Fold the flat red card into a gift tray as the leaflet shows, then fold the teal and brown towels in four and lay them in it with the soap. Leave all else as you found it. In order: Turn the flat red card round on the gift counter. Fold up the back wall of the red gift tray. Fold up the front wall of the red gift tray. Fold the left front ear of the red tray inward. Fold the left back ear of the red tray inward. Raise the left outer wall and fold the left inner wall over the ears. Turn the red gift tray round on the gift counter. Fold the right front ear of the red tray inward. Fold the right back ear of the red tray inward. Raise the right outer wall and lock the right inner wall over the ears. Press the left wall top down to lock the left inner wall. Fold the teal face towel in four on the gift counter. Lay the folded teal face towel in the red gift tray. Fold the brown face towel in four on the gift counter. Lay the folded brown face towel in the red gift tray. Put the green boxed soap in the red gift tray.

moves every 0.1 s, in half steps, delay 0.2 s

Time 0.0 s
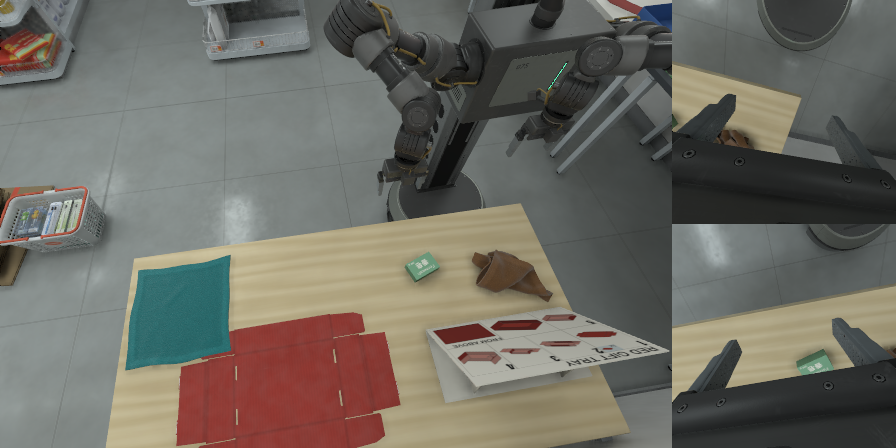C563 R544704383500600500598500518110e509603423 L641692407500600500598500518110e701609399

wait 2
L502500496500494500500
L506500491497486500500
L511500484496478501500
L514500479493470500500e514492505
L519498473491460502500e518488507
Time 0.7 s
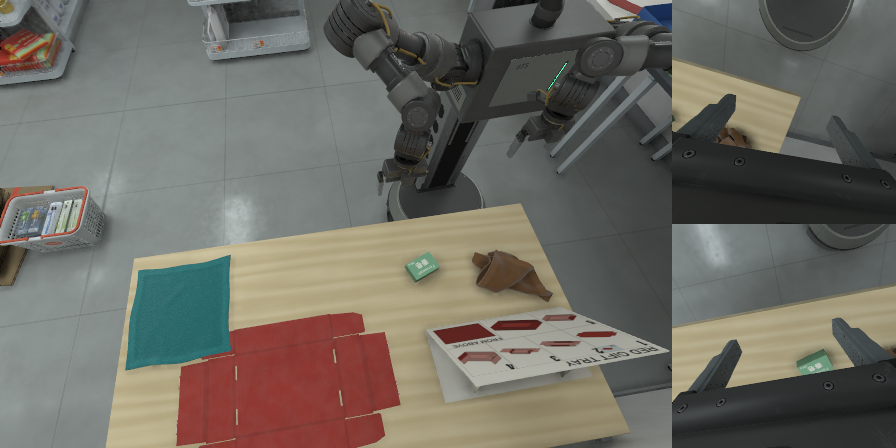C563 R544704383500600500598500518110e509603423 L642692406500600499597500523110e702609399

L523496467490452503500e522486509
L526496462488446504500e525488506
L531498459486438505500e526488508
L536496455486432508500e530486510
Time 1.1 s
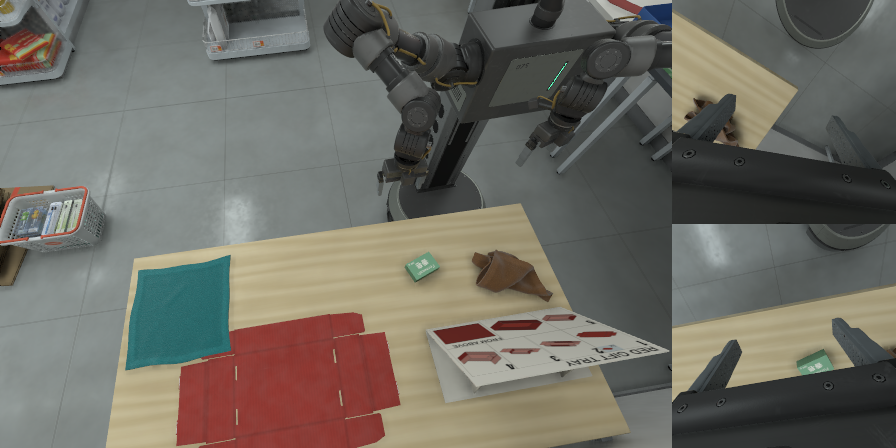C563 R544704383500600500598500518110e509603423 L646692400500600493587504549110e705607400

L539494452486426511500e533486510
L544490452483422513500e535484513
L546490452481420515500e534486515
L551488451482416519500e535486516
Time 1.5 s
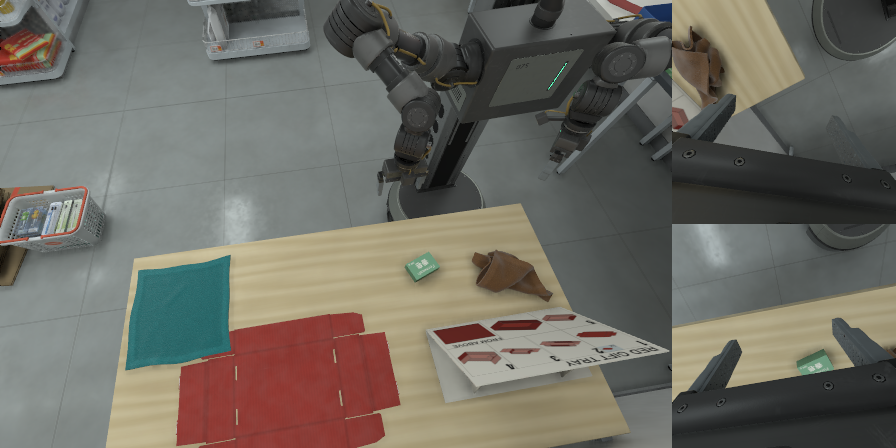C563 R544704383500600500598500518110e509603423 L653691391500599484553514584110e712604402

L552488450483416521500e538484516
L554486452483414523500e536486518
L554486456481416525500e536488518
L558484458479418526500e535486519
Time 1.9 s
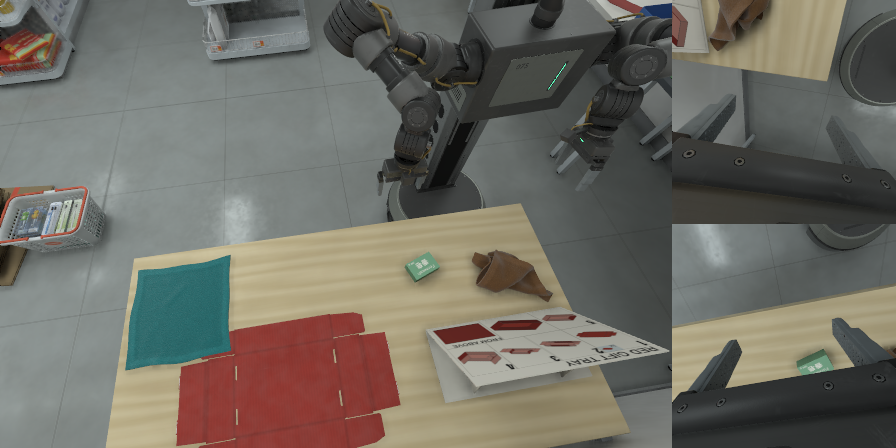C563 R544704383500600500598500518110e509603423 L665688379501595470485530594110e722601406

L556484462481422527500e535486519
L555484466480424530500e535490519
L553484467480428530500e532490519
L551486471482434529500e529492518
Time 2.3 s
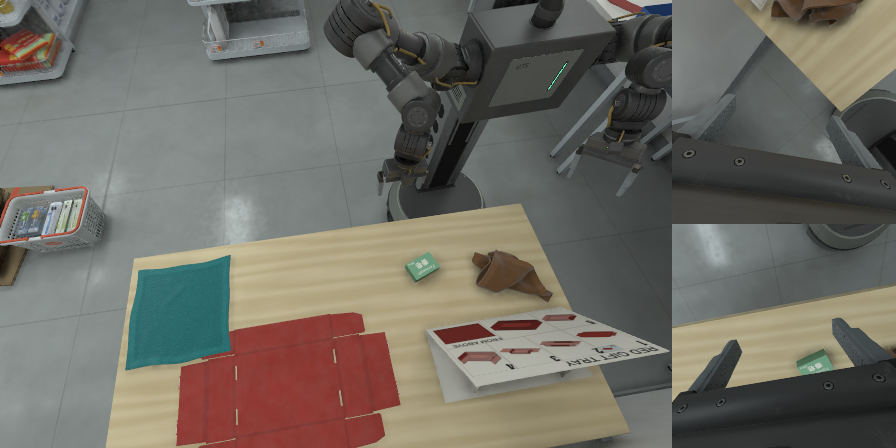C563 R544704383500600500598500518110e509603423 L676685370504591458429532562110e729598410

L547486476483440528500e526492518
L544486479484446525500e525494516
L539488482485452524500e521494514
L533490485489460521500e517496512
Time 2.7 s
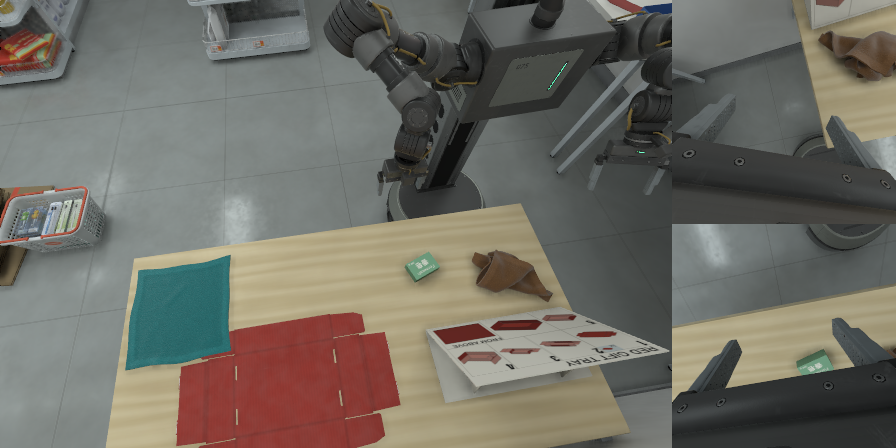C563 R544704383500600500598500518110e509603423 L686682364507586450405520523110e734597413

L529492488491466517500e516496511
L523492490491474514500e512498509
L516494495494482509500
L509496498496490505500
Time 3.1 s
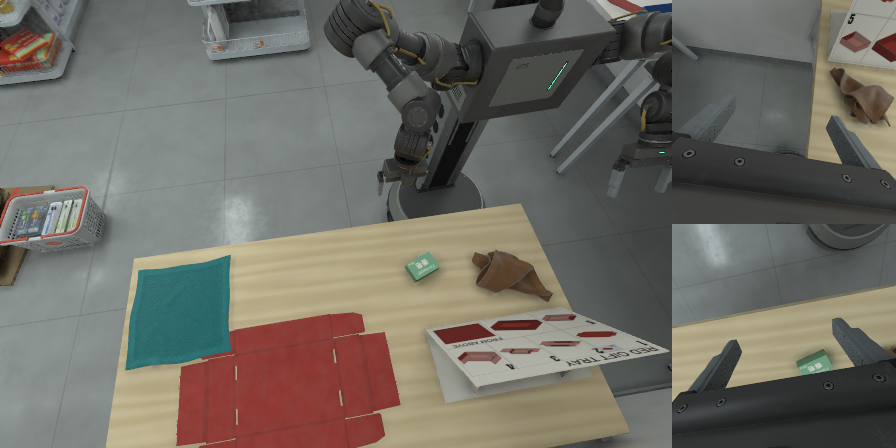C563 R544704383500600500598500518110e509603423 L693680361509583445401505491110e738596415

hold
hold
hold
hold
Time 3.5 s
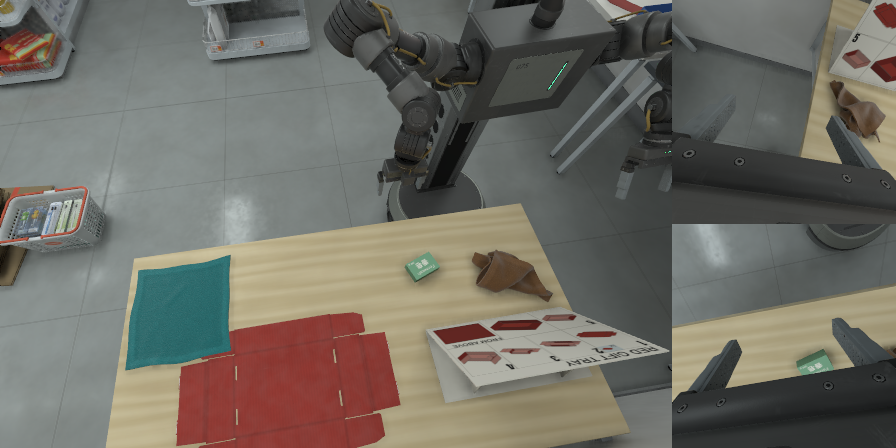C563 R544704383500600500598500518110e509603423 L695679360510582444402500482110e740596416

R498498501
R496498501499498498500
R494496499496498498500
R492496499496496498500 L500500500
R487496500495496496500
R487496500495494496500e482508526
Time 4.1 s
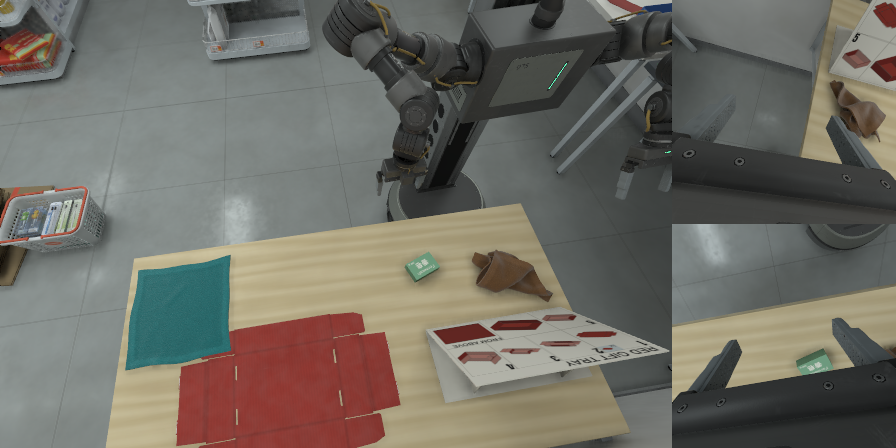C563 R543704383501600499598499519110e507604425 L696679360510582444402500482110e740596416

R487496500494492495500e483508528
R486496498494492495500
R484498499492492493500
R484500499492490493500
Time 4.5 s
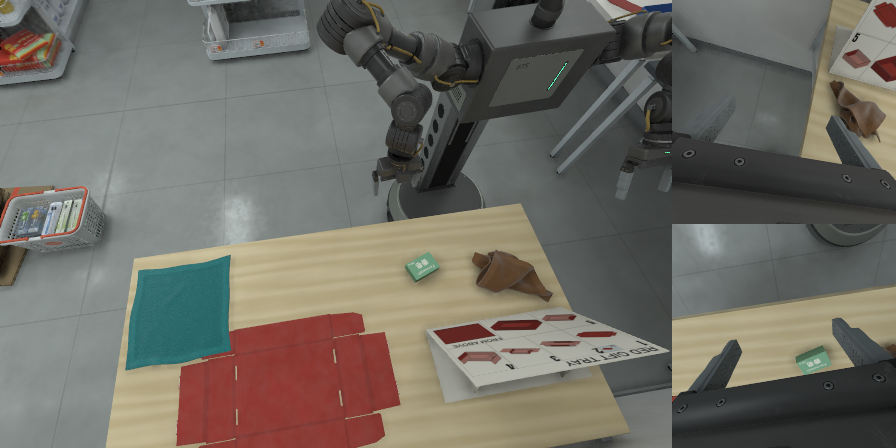C563 R541703383504600495597497523110e504606430 L695680360510582444402500482110e740596416

R487500500491486494500
R489502498490484493500
R492504499488484491500
R495506496488482491500e471544532
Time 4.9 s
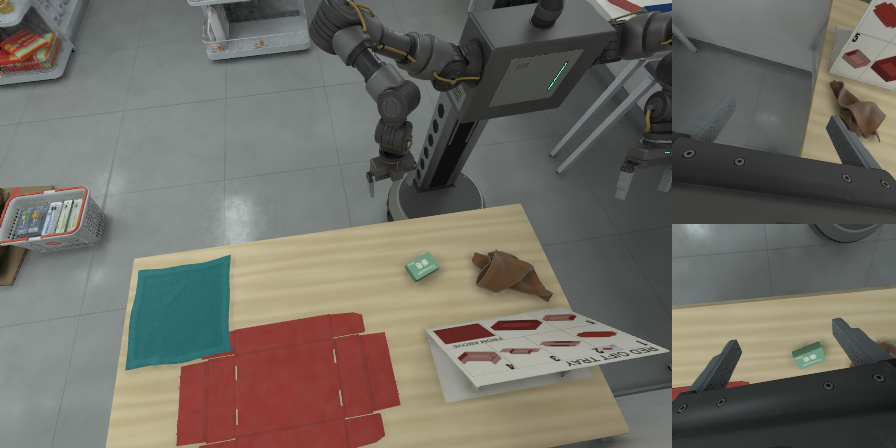C563 R538703382509599489595494531110e498611437 L695680360510582444402500482110e740596416

R499506496488478491500
R505508494487476493500e476552521
R510510490486476491500e475560519
R514512489486472491500e477564513
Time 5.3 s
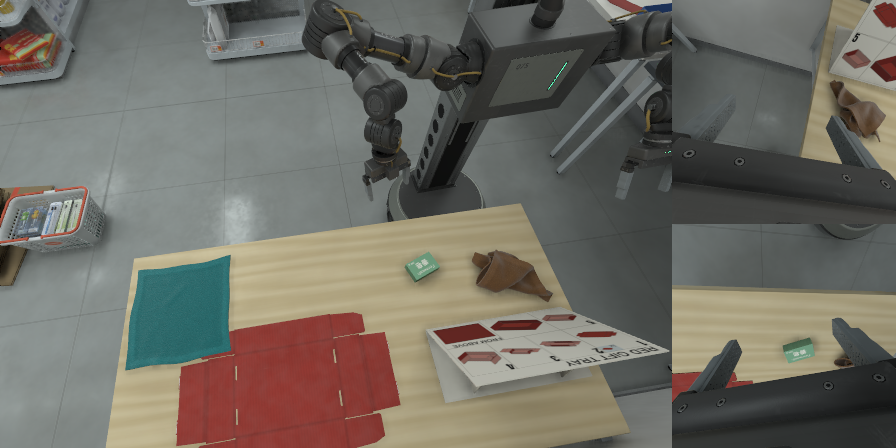C563 R536704381519596482588491547110e491623445 L695679360510582444402500482110e740596416

R519512485484468492500e479560509
R527510482480466493500e484564502
R533508477480464493500e487564493
R539506475479462496500e491562482
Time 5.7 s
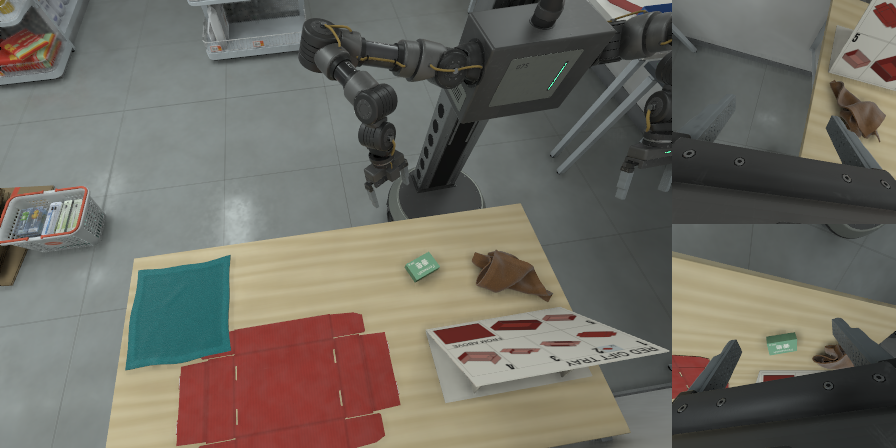C563 R540707379530592476575493566110e487636447 L695679360510582444402500482110e740596416

R545504473478460497500e497560472
R549502472476458498500e500556467
R551496468476456501500e503546458
R556492468474452502500e506536452
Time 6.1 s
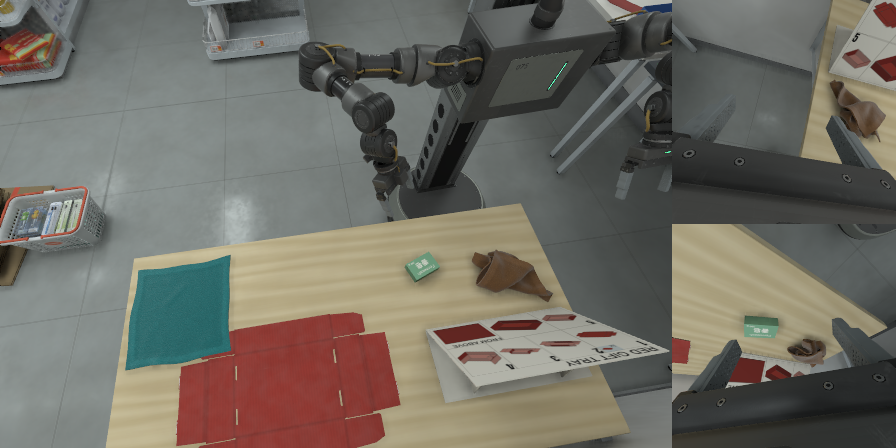C563 R547708374539588472556502583110e485646444 L695680360510582444402500482110e740596416

R559488468471452505500
R559482468470452507500
R559476468470450510500e518522441
R556474468468450511500e521498441 Le502498499
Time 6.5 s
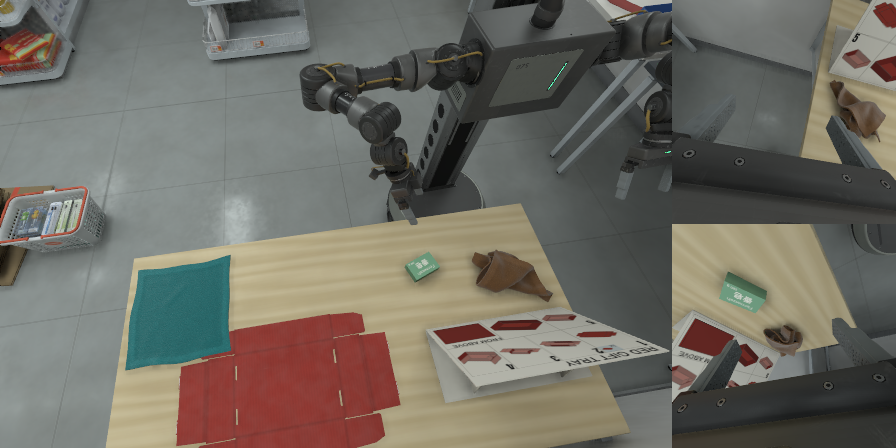C563 R559707367547583470524520595110e487655434 L695679360510582444402500482110e740596416

R554470469467450515500e523486445
R553464470463450518500e526478445
R548458471465452519500e527470447
R542460476467454523500e525464451
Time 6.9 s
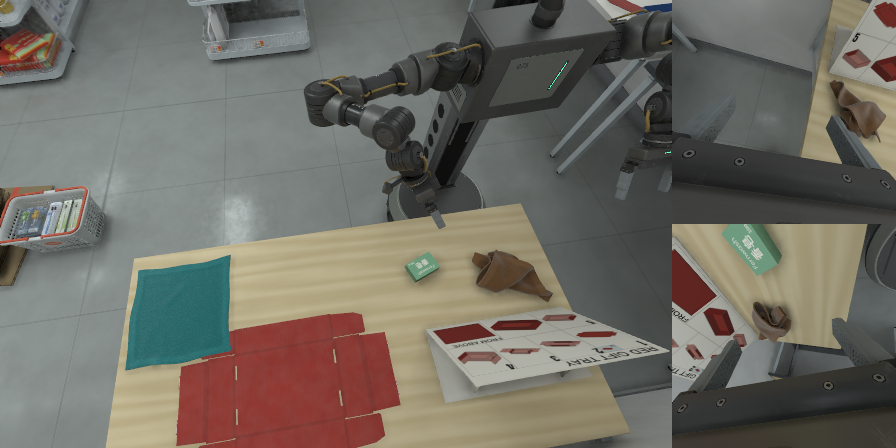C563 R570702360551581470487541590110e491656422 L695680360510582444402500482110e740596416

R536458475467456525500e528456454
R530456477467458525500e528454461
R526456478468460527500e526448468
R520456480469462529500e528442474
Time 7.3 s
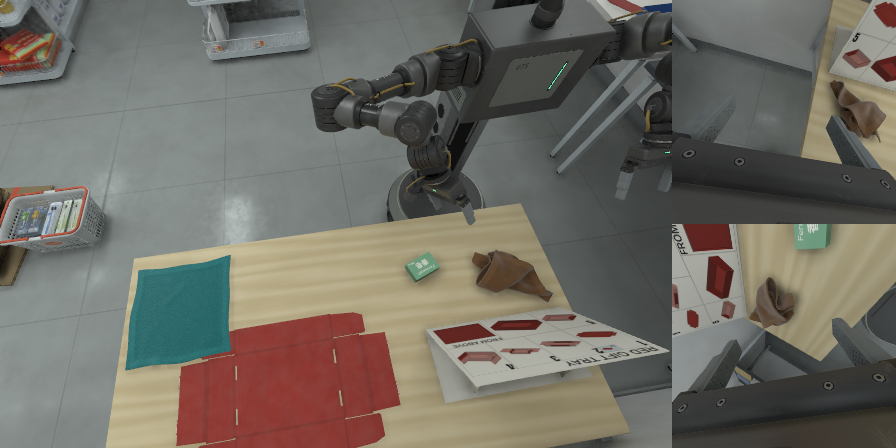C563 R580692353547581466447557563110e498646409 L695680360510582444402500482110e740596416

R513452480469464529500e525440483
R508452484472468529500e524440489
R503452485473470531500e525436493
R501454484475474529500e524436499
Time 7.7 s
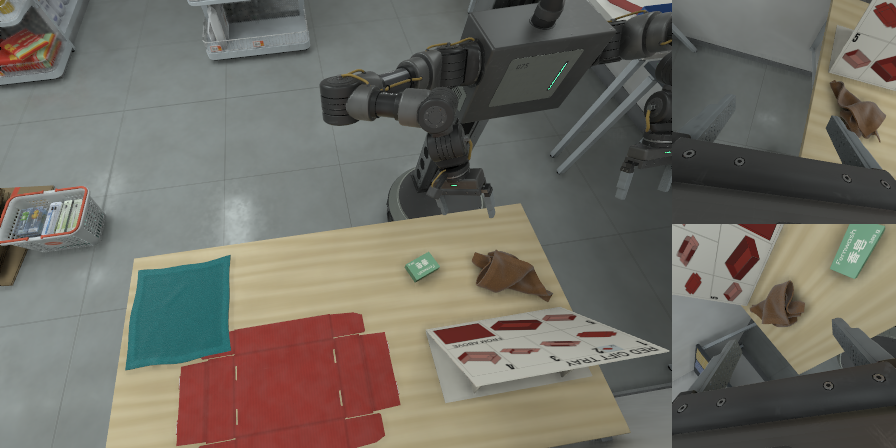C563 R584683349541582461424555535110e502637405 L696680360510582444402500482110e740596416

R496454485475476529500e522440506
R492454486476478528500e520444510
R489454488479482529500e520446513
R488456491482484526500e518448514
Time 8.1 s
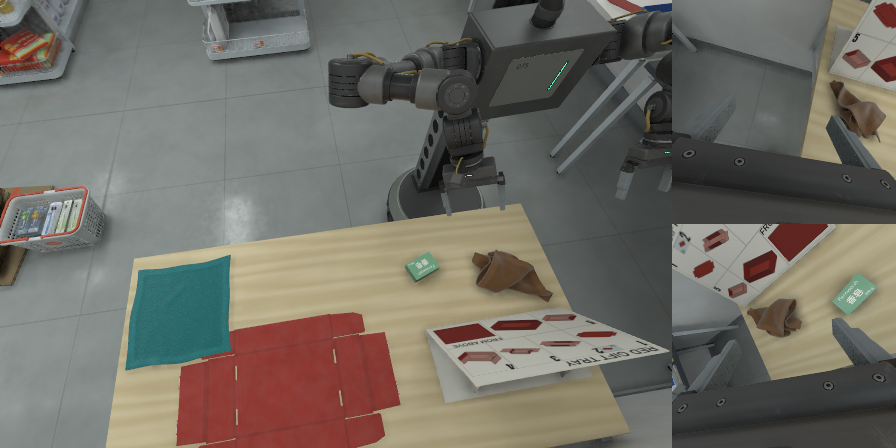C563 R584673346532582453409540508110e507623405 L696680360510582444402500482110e740596416

R487460493484486525500e516452518
R487462493484488522500e513460517
R486466495486490521500e513464517
R486468495488492517500e511468517
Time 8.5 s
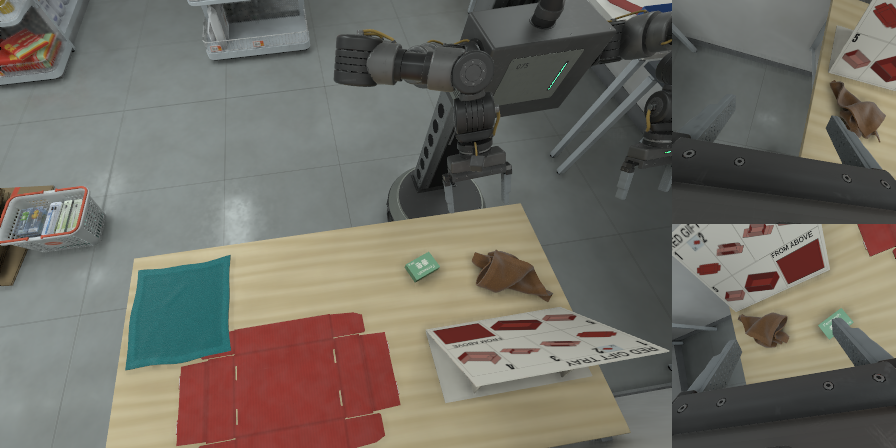C563 R581664344522581445403521492110e511612408 L696679360510582444402500482110e740596416

R488472497491494514500e509472516
R490478497493496513500e508478514
R492482499493496510500e507484510
R494486499495498506500e503488508
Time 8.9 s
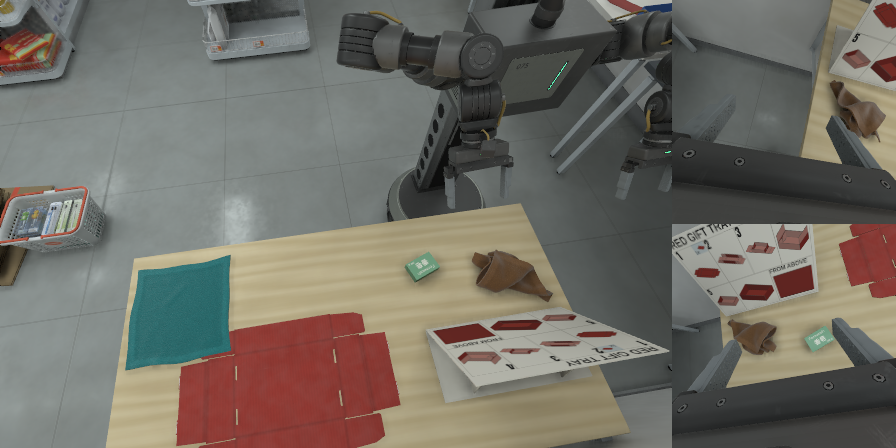C563 R578657343515578439401507484110e513606411 L696679360510582444402500482110e740596416

R497492500498498504500e502492506
hold
hold
R500500500
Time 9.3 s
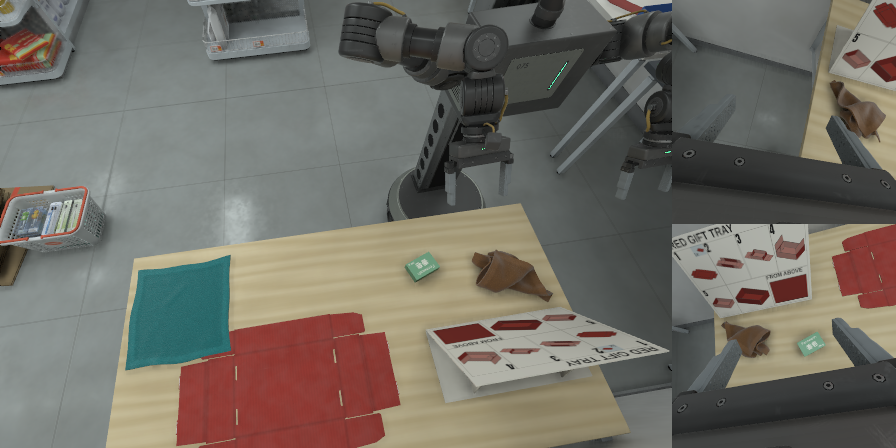C563 R577654343512577437402500482110e514603413 L696680360510582444402500482110e740596416

hold
hold
R511508502
R526518501
R541530501503500500500
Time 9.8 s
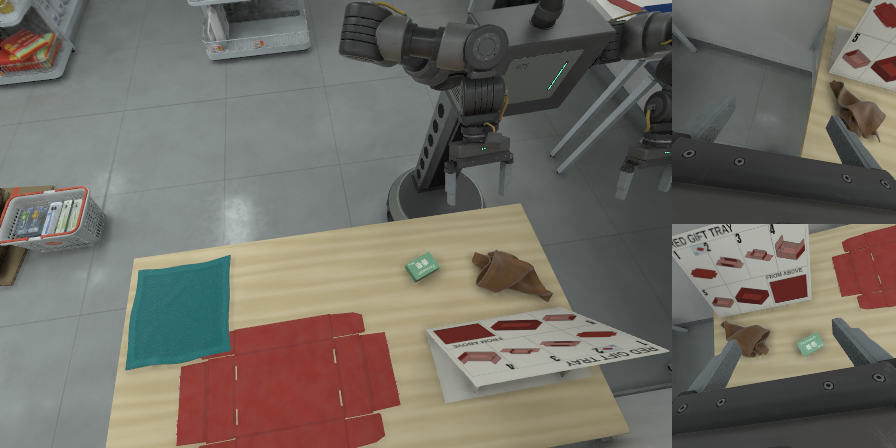C563 R577654343512577437402500482110e514603413 L695679360510582444402500482110e740596416

R551536501
R557542502504500502500
R562546503506500501500
R567548502e569484455
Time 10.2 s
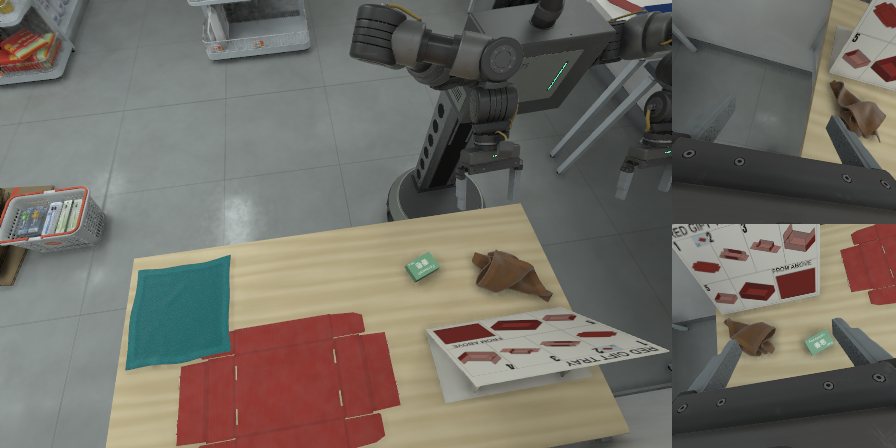C563 R586661343511578438402500482110e520601408 L696680360510582444402500482110e740596416

R567550502503500500500
R568550501506500501500
R567548502
R562546503503500500500
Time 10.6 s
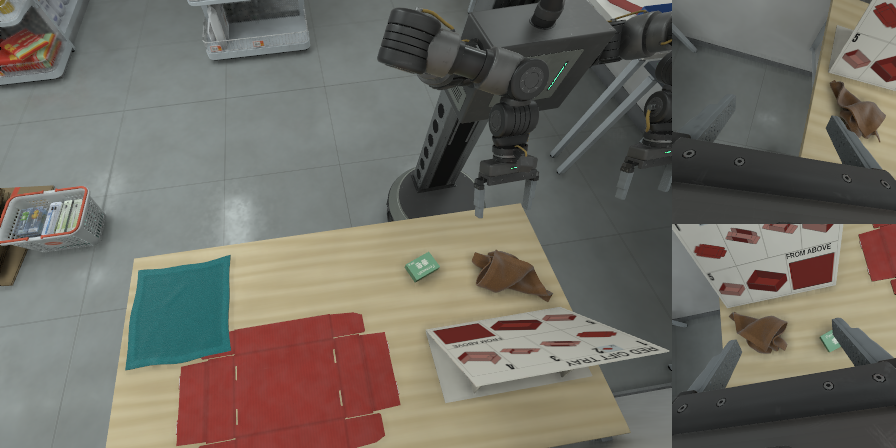C563 R600672343511580440402500482110e534598398 L696679360510582444402500482110e740596416

R557542502503500500500
R548536501503500500500
R541530501503500500500e550504480
R526518501
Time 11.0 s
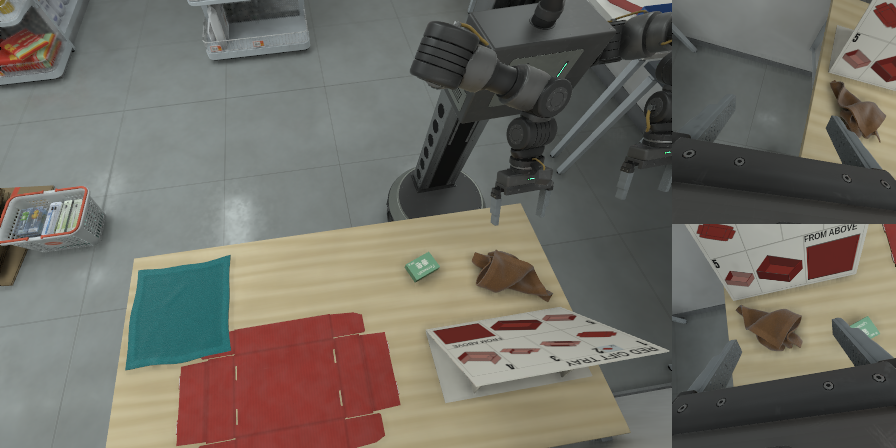C563 R614682343510582443402500483110e553599387 L696680360510582444402500482110e740596416

hold
hold
hold
hold
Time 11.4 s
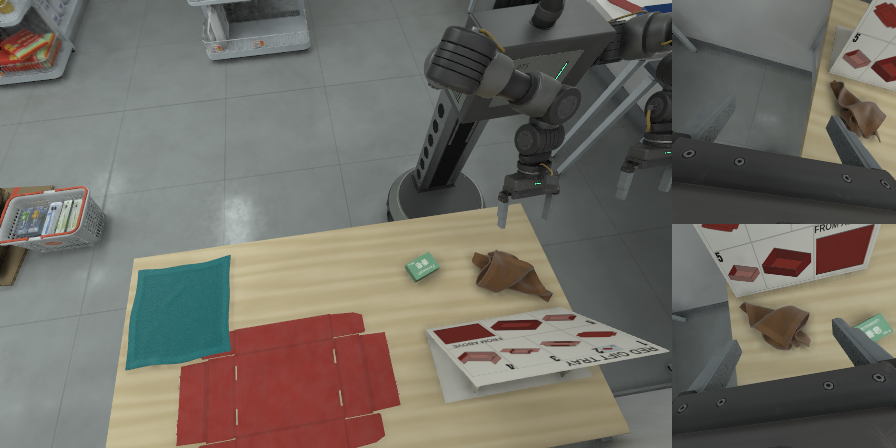C563 R617684343510582443402500483110e557599385 L696680360510582444402500482110e740596416

R501500502
B500500499
B500500495
B500500489
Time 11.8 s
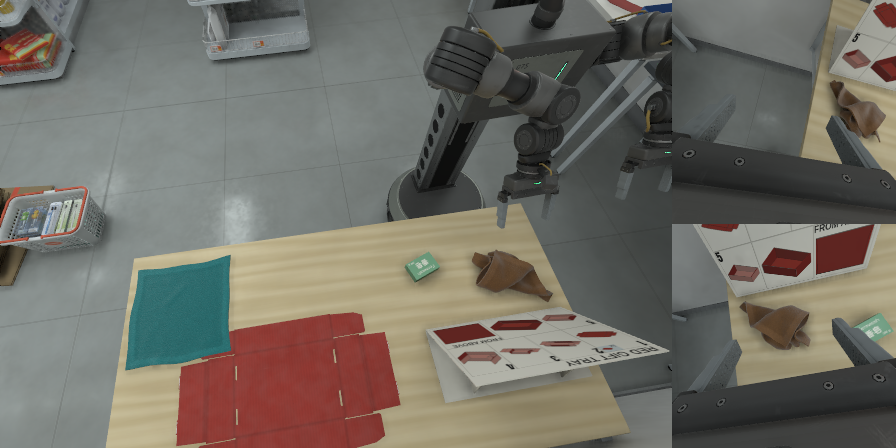C563 R617685343510582443402500483110e557599385 L696680360510582444402500482110e740596416

B500500481
B500500474
R497500500 L497500500 B500500467
B500500460
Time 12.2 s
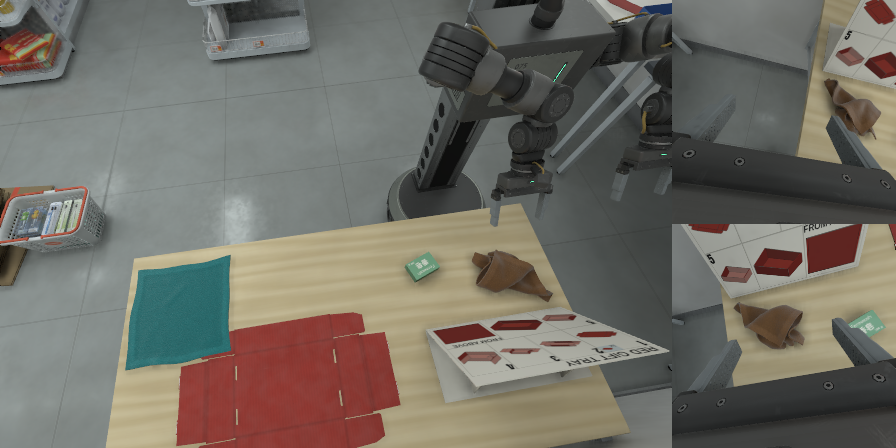C563 R612684344507582443401500487110e554599388 L691680358508582443401500486110e738596413

B500500455
R498500501 B500500449
R498500501 B500500443
L497500500 B500500437
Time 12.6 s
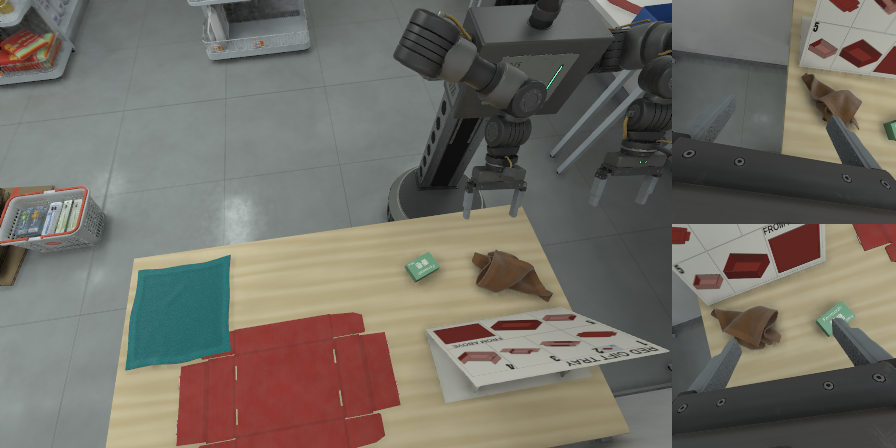C563 R594684348500582443400500499110e543599398 L674680352501582443400500499110e728596402

B500500433
B500500429
R498498501 B500500426
B500500423
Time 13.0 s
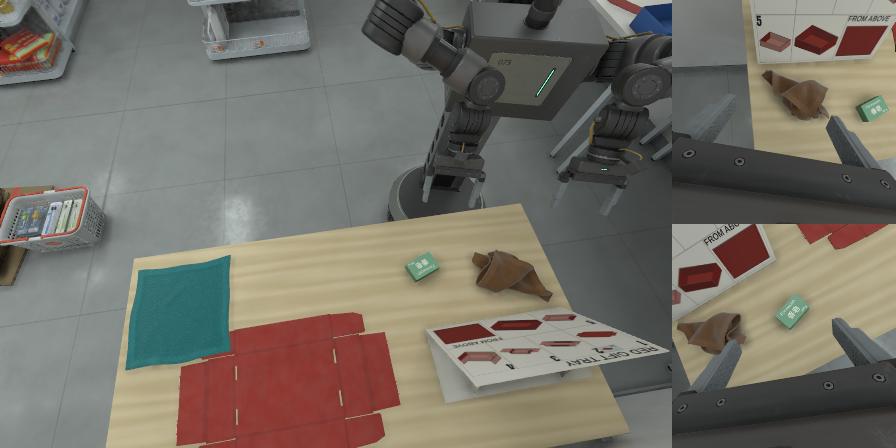C563 R568685360489582444402500518110e528599418 L647680348490582444402500518110e711596387

B500500420
R500500503 L498498501 B500500419
B500500418
B500500415
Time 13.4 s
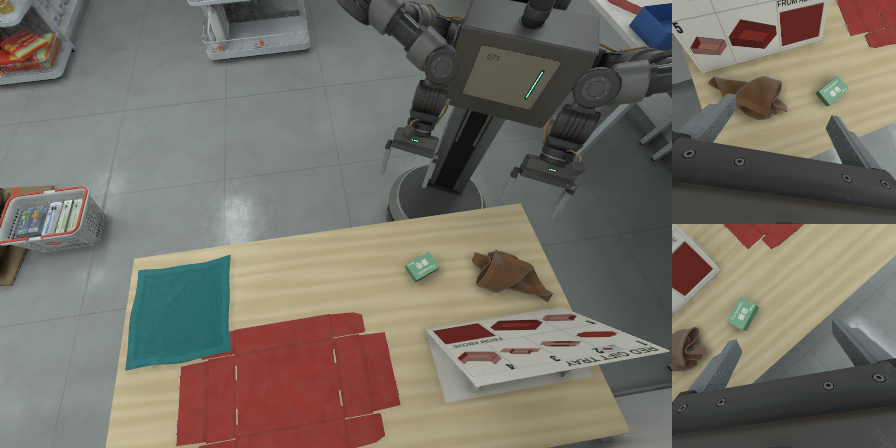C563 R540684381476582448409500541110e515599446 L614680350477582448409500541110e686596373

B500500414
B500500417
B500500417
B500500420
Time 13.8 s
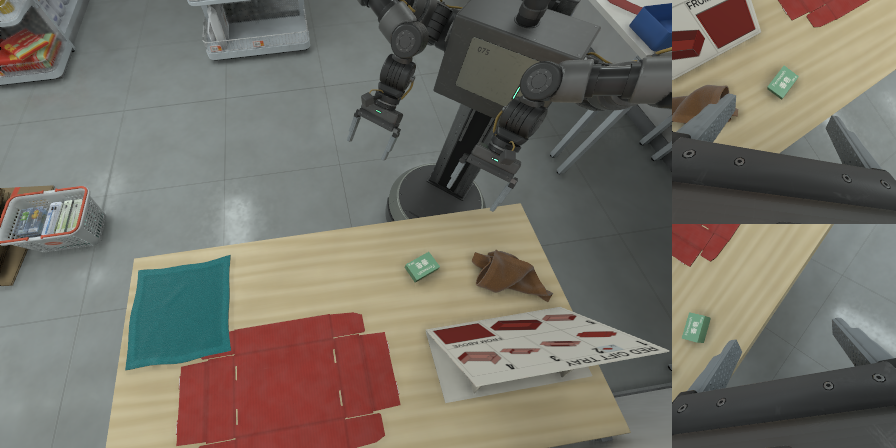C563 R517684409464582455422500563110e509599478 L581680361464582455422500563110e656596365

B500500421
B500500424
B500500428
R500500500 B500500433
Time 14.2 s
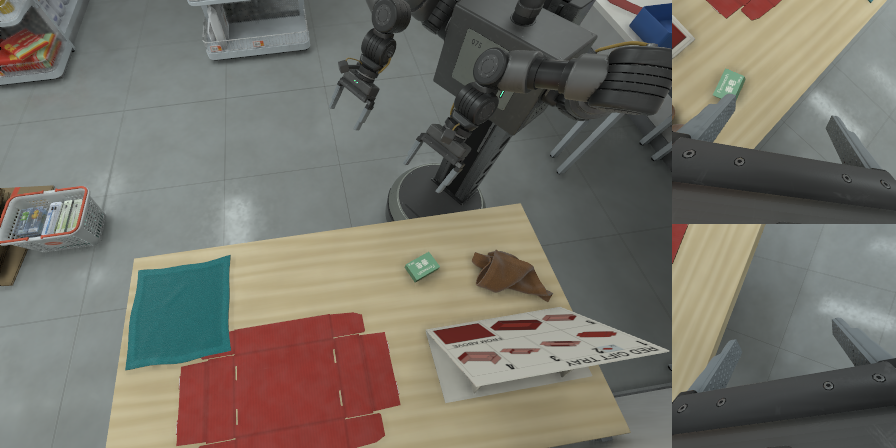C563 R502684441454582465439500580110e511599510 L552680379455582465439500579110e626596365

B500500437
L503500498 B500500442
B500500447
B500500454
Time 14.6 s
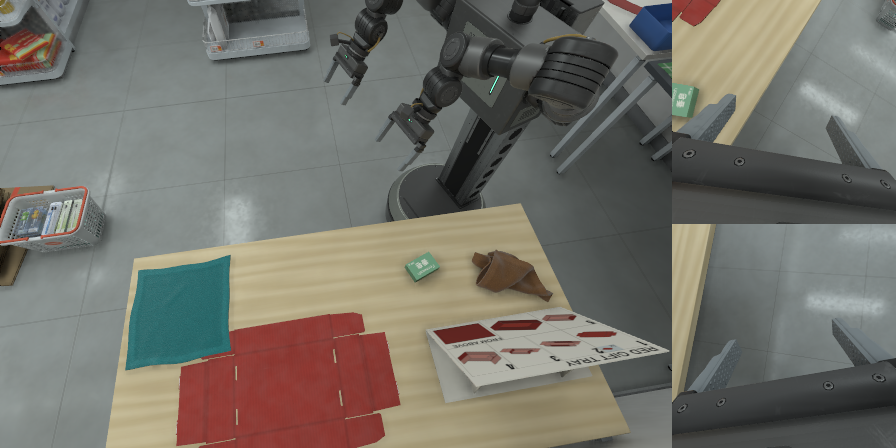C563 R495685473448582476459500591110e521599542 L531680401448582476458500591110e596596372

R500498497 B500500460
B500500467
B500500473
B500500480
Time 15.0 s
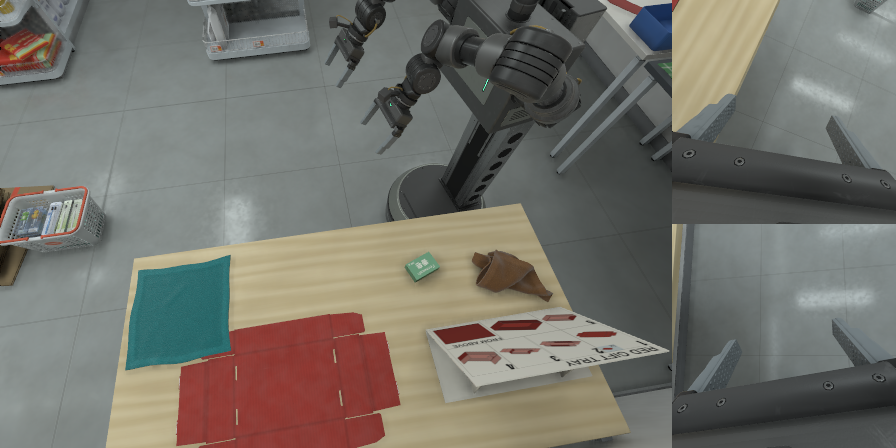C563 R495684489445582482469500595110e527599553 L522680414446582482469500595110e585596377

R502500499 L502500499 B500500487
R500500497 L503500498 B500500494
B502500499
B507500501
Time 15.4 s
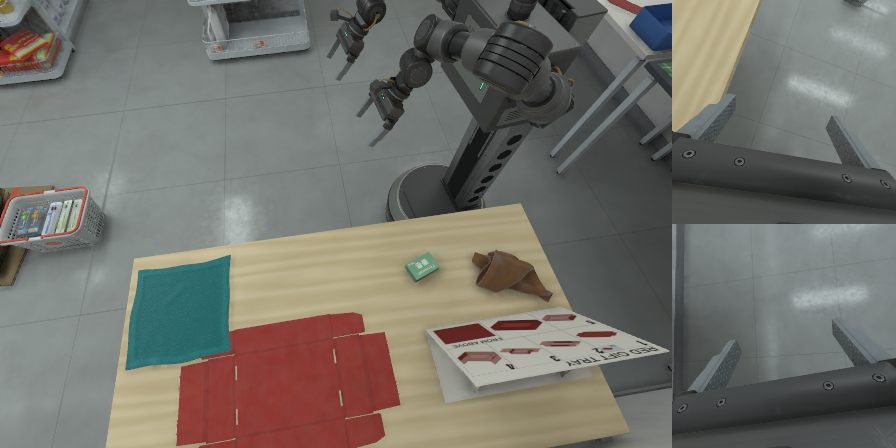C563 R495684497444582485474500597110e532599560 L518680420445582485474500597110e578596380

L499500498 B513500501
B519500500
B525500500
B531500501
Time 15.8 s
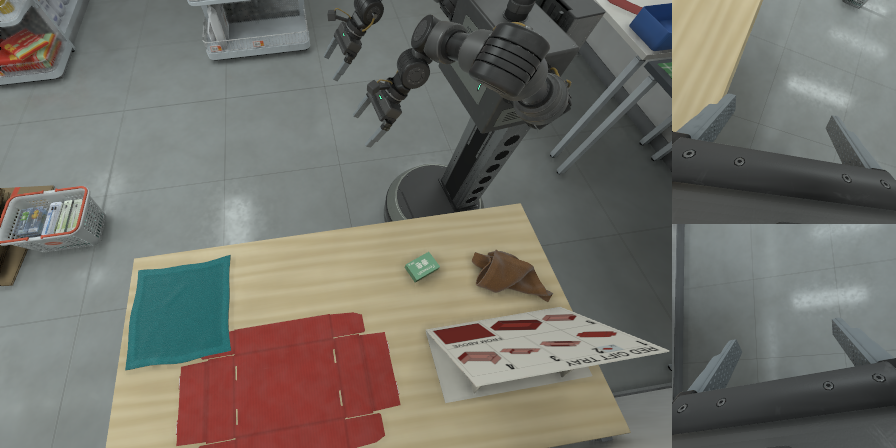C563 R492684495444582485474500597110e529599559 L515679419444582485474500597110e575596380

B536500501
B541500501
B545500500
B550500500
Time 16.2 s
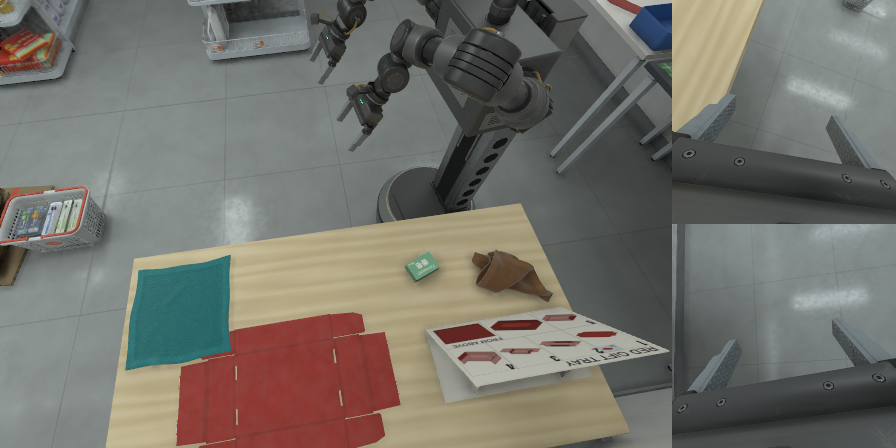C563 R476684491444582485474500597110e512599555 L499679414444582485474500597110e559596375

B554500500
B559500501
B562500501
B565500501
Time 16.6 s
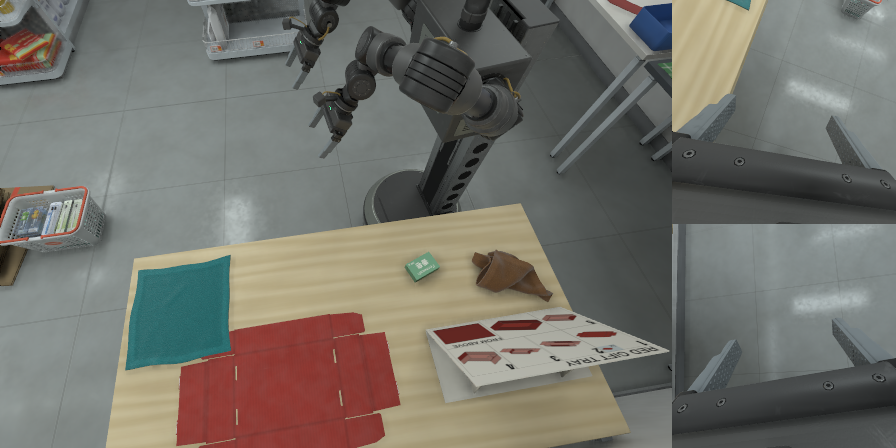C563 R453684485444582485474500597110e490599548 L477679408445582485474500597110e536596369

B568500501
B569500501
B572500501
B572500500
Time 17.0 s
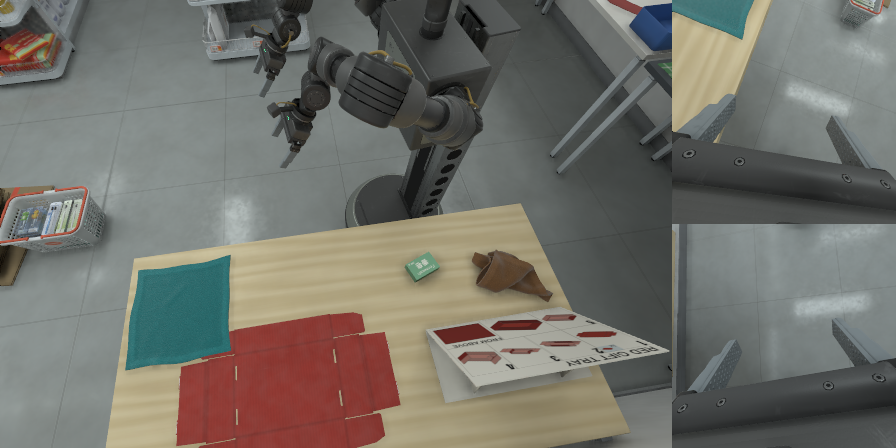C563 R425684476444582485474500597110e461599540 L448679400445582485474500596110e508596361

B574500500
B573500501
B573500501
B574500501
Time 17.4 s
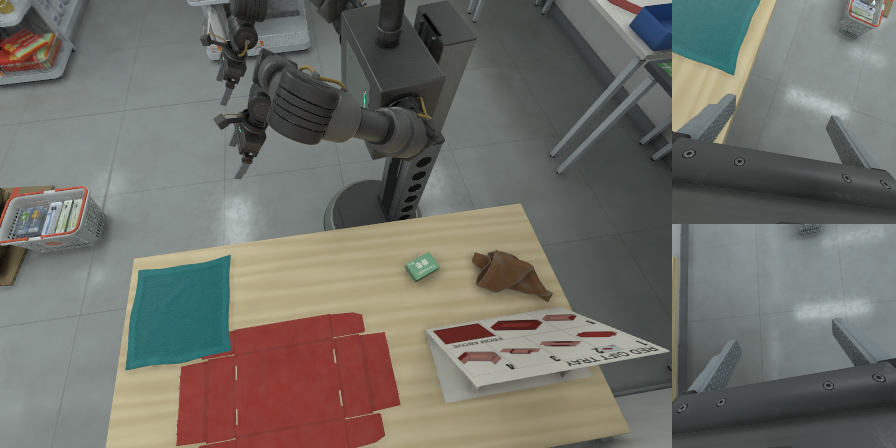C563 R397684469445582485474500597110e438599534 L421680392445582485474500596110e485596354

B573500501
B571500501
B568500500
B565500500
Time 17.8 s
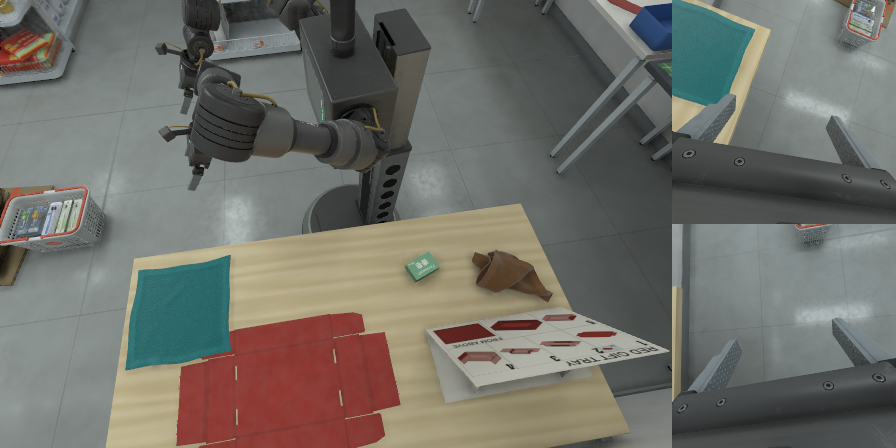C563 R367684460445582485474500596110e407599525 L391680384445582485473500596110e455596346

B562500501
B559500501
B555500501
B550500500
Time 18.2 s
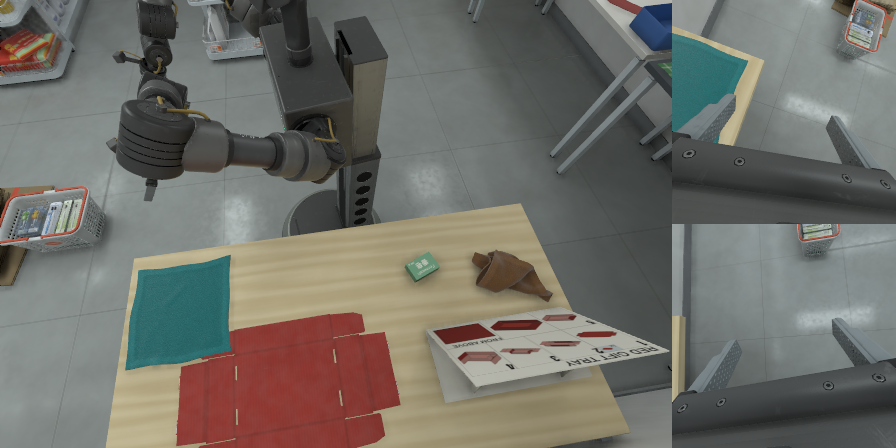C563 R340684452445582485473500596110e379599517 L364680376445582485473500596110e427596338

B547500500
B542500500
B537500501
B531500501
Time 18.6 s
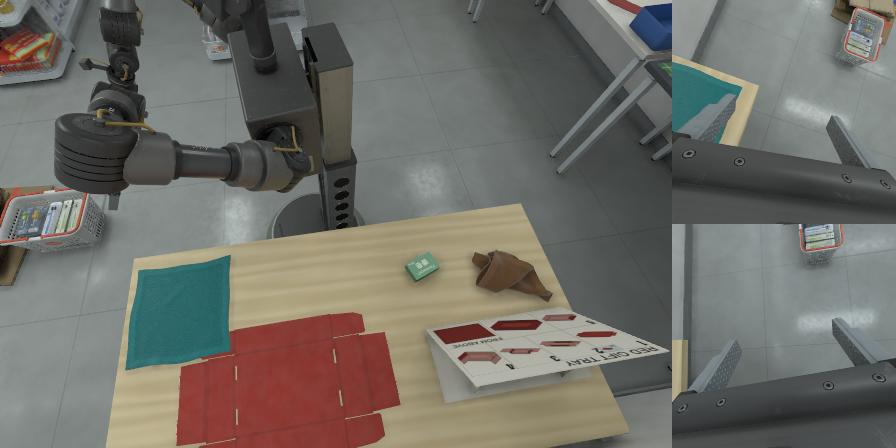C563 R319685446445582485473500596110e358599511 L343680370445582485473500596110e406596332

B525500500
B521500500
B514500500
B508500500
